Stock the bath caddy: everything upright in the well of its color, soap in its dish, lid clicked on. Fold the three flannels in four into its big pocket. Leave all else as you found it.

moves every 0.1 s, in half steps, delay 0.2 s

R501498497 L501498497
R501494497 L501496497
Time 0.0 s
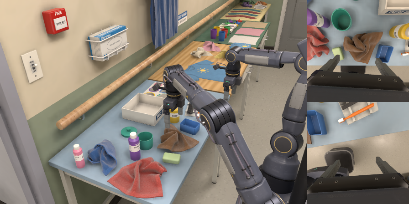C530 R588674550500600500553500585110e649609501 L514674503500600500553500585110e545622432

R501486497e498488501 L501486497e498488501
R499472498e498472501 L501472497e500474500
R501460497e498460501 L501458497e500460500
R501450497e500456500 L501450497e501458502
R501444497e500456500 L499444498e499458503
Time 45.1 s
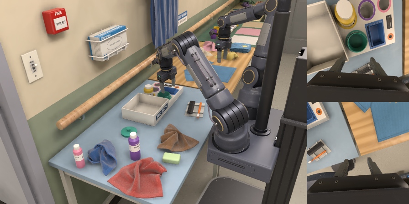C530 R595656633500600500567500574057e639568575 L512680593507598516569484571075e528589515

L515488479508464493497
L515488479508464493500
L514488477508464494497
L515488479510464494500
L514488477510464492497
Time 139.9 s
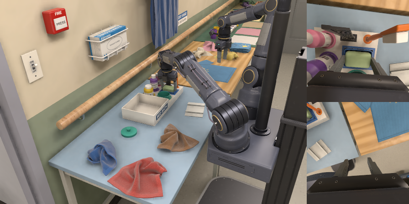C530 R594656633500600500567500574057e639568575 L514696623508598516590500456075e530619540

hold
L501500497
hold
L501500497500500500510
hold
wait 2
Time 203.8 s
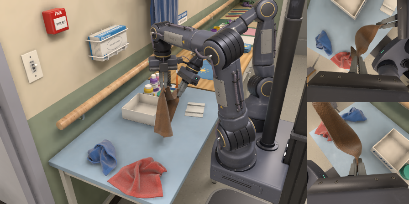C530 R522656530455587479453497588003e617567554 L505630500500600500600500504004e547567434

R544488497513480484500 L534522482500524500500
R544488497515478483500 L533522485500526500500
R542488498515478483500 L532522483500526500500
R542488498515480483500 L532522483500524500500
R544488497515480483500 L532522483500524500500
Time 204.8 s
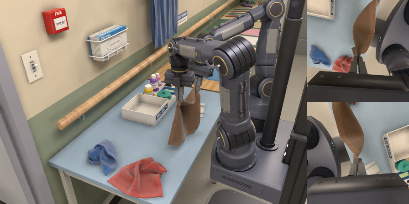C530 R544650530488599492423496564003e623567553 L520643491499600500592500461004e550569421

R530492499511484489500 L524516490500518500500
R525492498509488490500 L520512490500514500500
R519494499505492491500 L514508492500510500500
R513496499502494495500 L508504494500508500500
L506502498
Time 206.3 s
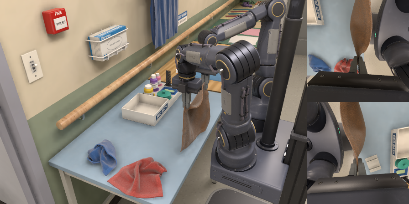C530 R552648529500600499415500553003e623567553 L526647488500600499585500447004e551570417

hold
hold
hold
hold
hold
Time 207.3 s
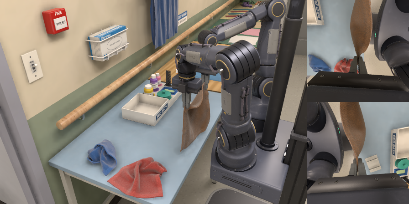C530 R552648529500600499415500553003e623567553 L526647488500600499585500447004e551570417

hold
hold
R503500501 L501500497
R503502501 L501502497
R504504500 L500506496
R507506501 L500508494
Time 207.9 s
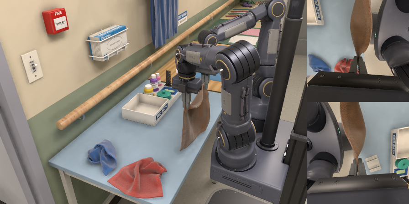C530 R552648530500600499415500553003e623567553 L526647488500600499585500447004e551570417

R507510501502498499500 L501510491503500501500
R507512501 L500512489
R503512503 L496514491
R499514507 L492514497
R491518510 L486518503
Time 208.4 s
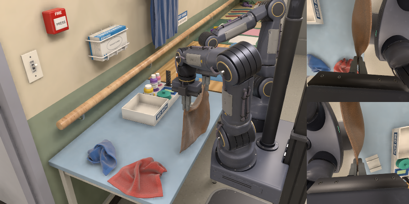C530 R553650530500600500415500553003e623567553 L526650486500600500585500448004e552570416

R484522513 L480522508
R476524516 L474524515
R469526519499500498500 L469526519499502498500
R466526523498500496500 L466526523
R464526523498500496500 L464526523498500496500
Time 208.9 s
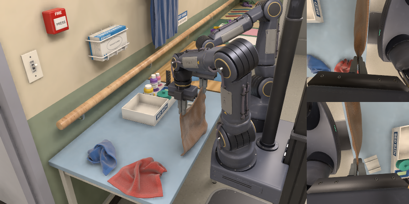C530 R549656533500600500415500553003e617567553 L520656488500600500585500448004e550568423

R464524523496500495500 L464524523498500494500
R460524525496498495500 L462524524497500493500
R460526525495498493500 L460526525496502495500e475498571
R462528524496500495500 L462528524496502495500
R464528523496500495500 L464526523496500495500
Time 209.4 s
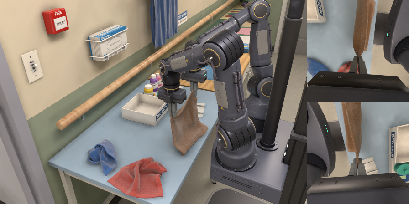C530 R539663540505600497415506552003e603569553 L510663495505600498585494448004e543567439

R466528523498500494500 L465528521498500494500
R465530521498500494500 L466530523498500494500
R465530521498500494500 L465530521498500494500
R465530521496500495500 L466530523496500495500
R467530520496500495500 L467530520496502495500
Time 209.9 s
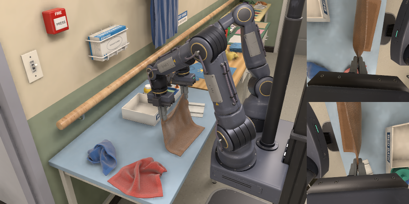C530 R529671546510599494416512552003e589573555 L501671501510599494584489448004e535570454

R470532521496500495500 L470530521498502494500
R469532519 L469532519498500494500
R471532518498500494500 L469532519496500495500
R473532518498500494500 L471532518496500495500
R475532517496500495500e457534505 L475532517498500494500
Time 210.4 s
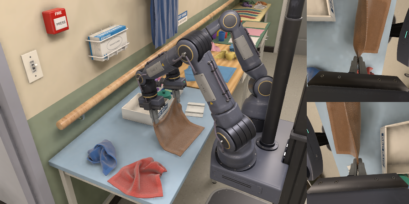C530 R520679551514599491416517552003e577580558 L492679506515599491584483448004e526577466

R476530516496500495500 L478532515498500494500
R477530514496500495500 L477530514496500495500
R477530514498500494500 L477528514496500495500
R481526512498500494500 L481524512498500494500
R486518508 L487518510
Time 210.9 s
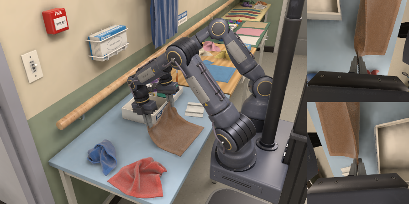C530 R513688556520597488417523551003e567589560 L485687511519597488583477449004e518585474

R495508504497500499500 L493510505499500498500
R499504503 L498504501
hold
hold
hold
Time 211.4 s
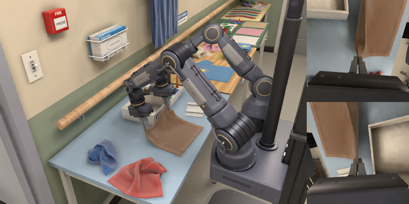C530 R510691558522597487418525551003e564592561 L482691513522597487582475449004e516588477

L502498499
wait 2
R505496496503500501500 L505496496501500502500
R510494494503500503500 L510494494502500504500
R518490491506500508500 L515490489506500508500
R523488488507500512500 L520488485507500512500e531468481
R530484483509500516500 L525484481511500515500
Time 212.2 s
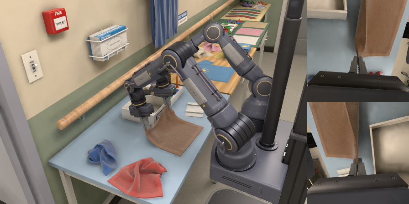C530 R512691557519598489417522552003e566589560 L483690512519598489583478448004e518585474

R533482480512500519500 L531484481512500519500
R535482479512500519500 L532484478513500521500
R537488479512500519500 L532488478510500520500
R538494478511500517500 L534494477509500518500
R538498478511498517500 L538500476509500518500
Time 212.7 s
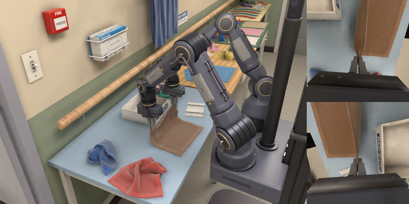C530 R520687552503600499415503553003e579578555 L490687506503600499585497447004e529575465

R540504477509498516500 L540504475511500517500
R541508474509500516500 L541508474511502515500
R541512474511500515500 L540512475509500516500
R538516476511500515500 L538516476509500516500
R537520479508500514500 L536520477508500514500
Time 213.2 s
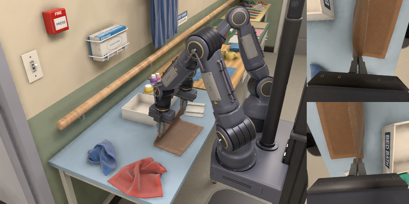C530 R530689546489599508416487552003e588572549 L500689500488599507584514448004e538570457

R535524479507500512500 L535524479507500512500
R533528480507500512500 L533528480507500512500
R533530480509500511500 L533530480507500512500
R529530482506500510500 L529530482506500510500
R528528484506500508500 L525528483506500508500
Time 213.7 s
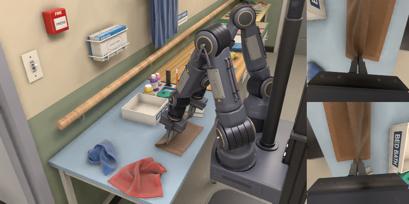C530 R539695540478596514418474551003e589570536 L509695495477596514582527449004e545568461

R524526486505500507500 L523526486505500507500
R521524487504500505500 L521524487503500507500
R518522491502500504500 L517522489502500506500
R515520494502500504500 L514520492
R511514495502500504500 L510514494
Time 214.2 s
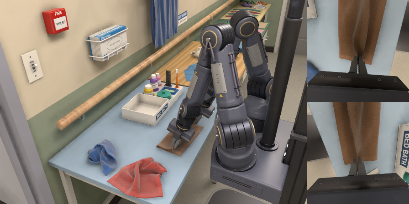C530 R544702537473595518419468550003e584573516 L514702491472594517580533450004e551571477

R507508495 L508508494501500502500
hold
hold
hold
hold
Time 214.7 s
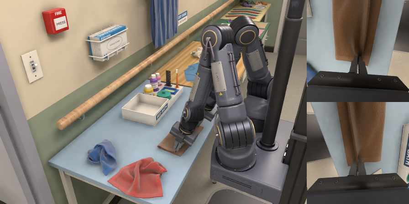C530 R546705536472594518420466550003e582576509 L516704491471594518580534450004e551573481

hold
R502500499500500500510 L502502499500500500510
R504500498500500500506 L502502499500500500505
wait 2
R502498499501500502507 L503502497500500500507
R502500499
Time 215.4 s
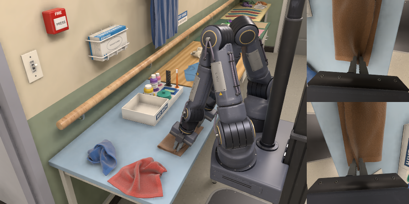C530 R546705536472594518420467550007e582576509 L516705490471594518580534450008e551574482

R503500497500500500513 L504500498500500500513
R504498498 L504498498
R506494498500500500504 L506496498500500500514
R507490497 L507490495
R508486494 L510486494
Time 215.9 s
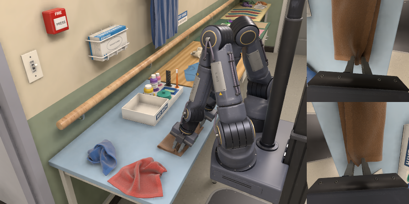C530 R546705536472594518420467549024e583575508 L516705490471594518580534450024e552573481

R510482494 L510480494
R511478495500500500503 L508478494500498500504
R511474500499502498500 L507476495499494498500
R513472505496506495500 L503476497500488494500
R513466516493510494500 L497474499500480489500
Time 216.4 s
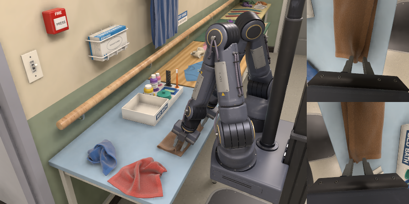C530 R549700535472594518420467550027e590571514 L518700489472594517581533452028e555569473

R514462524491512493500 L494472500498474486500
R515458531489516489500 L491470499498470484500
R516456534489518489500 L490470502499468483503
R521456541489520489500 L490472502499466483500
R529458549490522491500 L490474502499466483500
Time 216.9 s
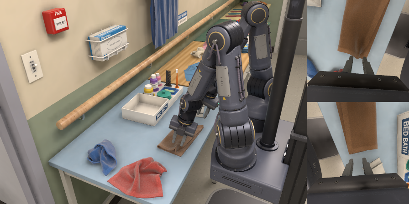C530 R552690541481597513425477562027e603566540 L516693489481597511593522472028e551566456

R536460561491524493500 L490478502499464487500
R540464570491528493500 L493484503498464490500e505498507
R544464577493530494500 L494490502500464494500e508500519
R547464582493532494500 L494494502500462494500
R547464582495530493500 L494496502500462496500
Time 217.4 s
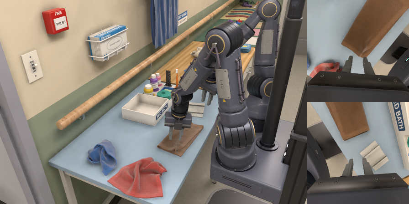C530 R561680558490599507440488579027e623567553 L514688489489599506599511503031e551565454

R547464582495532493500 L494498502500462496500
R546462581495532493500 L494498502500462496500
R546462581495532493500 L496496502500462496500
R542466571495528493500 L494496502500462496500
R536474561496524495500 L494496502500462496500
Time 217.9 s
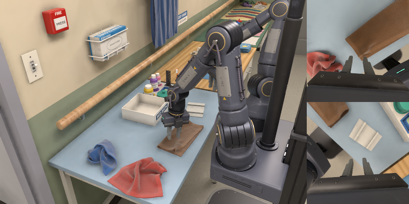C530 R573670579497600503464496593027e637569555 L512688490492600502593506537031e552566458

R524480544497518497500 L496496502500462494500
R516486528498512496500 L494496502500462496500
R509492511 L494496502500462496500
L494496502500462496500
R501500497 L496496502500464496500e506504519
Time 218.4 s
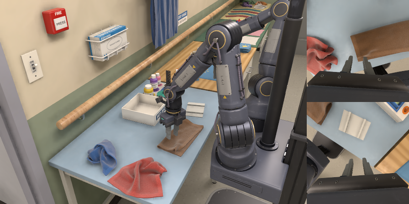C530 R579666590500600500478500597027e638569555 L511687491496600500575503566031e552567463

L496498502500468496500
L498498501501474497500
L498498501501480497500
R501498497 L500498500501488497500
hold
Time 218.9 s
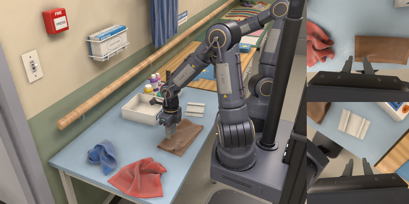C530 R579666590500600500477500597027e638569555 L510686492500600500555500584031e553567467

hold
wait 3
L500500496
hold
hold
hold
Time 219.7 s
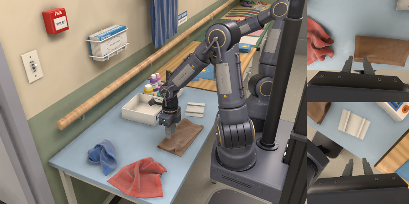C530 R579666590500600500477500597027e638569555 L509686492500600500553499585031e553568467

L500504500
L501512502
L502522504
L502532504
L502542504
L502548506
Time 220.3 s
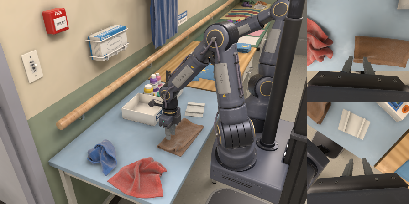C530 R579666590500600500477500597027e638569555 L509690493500600500553500585031e550569471

L502546506
L500542506
L502534504499498503500
L501528502
L502520499500500500500
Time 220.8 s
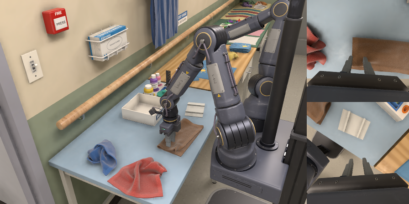C530 R579666590500600500477500597027e638569555 L509701495500600500553500585031e543574479

L499516498
L500514500
L500512500
L502508499
L501506497
